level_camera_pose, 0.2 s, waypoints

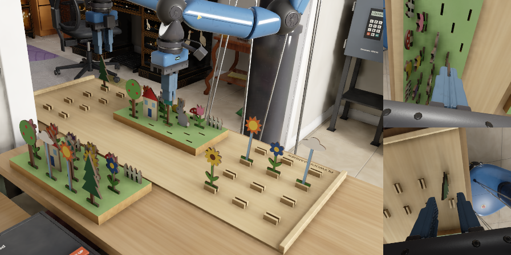R -274 363 1266, 0 100 0, 62 0 78, 33. L -40 395 967, 0 100 0, -62 0 -78, 3. Base. Camera 516, 2 45 89, 100 -5 0
R431591566500600500562500578033 L490599492500600500438500422003 B500500500

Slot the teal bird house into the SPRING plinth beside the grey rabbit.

L490600492500600500440500420000
